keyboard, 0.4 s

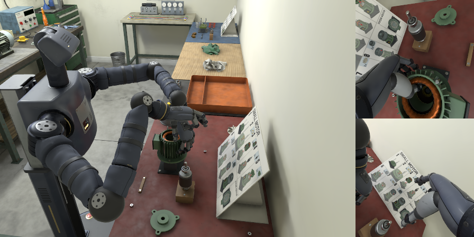R 37 564 802, 34 94 6, 88 -34 34, 96, tips 15 -12 123, 23 106 124, 6 106 125, -10 40 71, -21 38 72. L -8 757 949, -26 95 17, -58 -29 76, 25, tips 15 -29 124, 29 -68 125, 3 -69 126, -13 -63 122, -28 -64 109. Base. Camera 873, -1 54 84, 100 1 0

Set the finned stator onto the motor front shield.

R> ring 1 0 -1 little 0 1 -2 L> d1 r5 x14
